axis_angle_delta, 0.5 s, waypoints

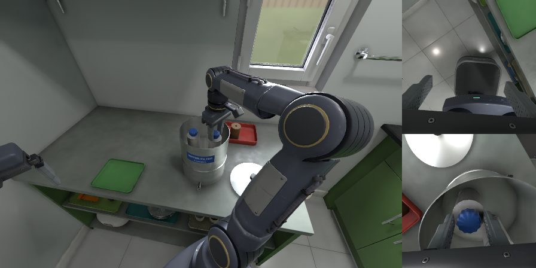R 338 -415 233, 0 0 -100, -6 100 0, 44. L 429 121 311, 0 0 -100, 0 -100 0, 110. Base. Head -43 42. Camera 33 -58 653, 55 -50 -67, -68 -74 0

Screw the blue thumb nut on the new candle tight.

right position: -0.1 0.0 0.1; rotation: 0.00 0.00 1.00 46.9
left position: 0.0 0.0 0.0
base: 0.0 0.0 0.0
